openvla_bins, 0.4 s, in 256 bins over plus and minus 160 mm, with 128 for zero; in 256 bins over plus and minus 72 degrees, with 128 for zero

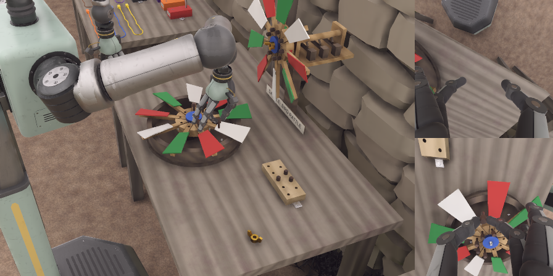R 37 -65 1483, -5 79 61, -87 27 -42, 9, tips 0 -15 144, 23 81 144, 0 11 147, -23 78 145. L -358 -251 1735, 3 80 59, -70 -40 59, 65, tips 0 42 145, 23 -103 129, 0 -41 146, -23 -102 129. Base. Camera 1049, 1 -77 -63

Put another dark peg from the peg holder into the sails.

64 103 161 128 124 125 0 128 128 128 128 126 129 128 128 128 128 128 128 128 128 128 128 128 128 133 128 128 128 128 128 128 128 128 128 128 128 128 128 128 128
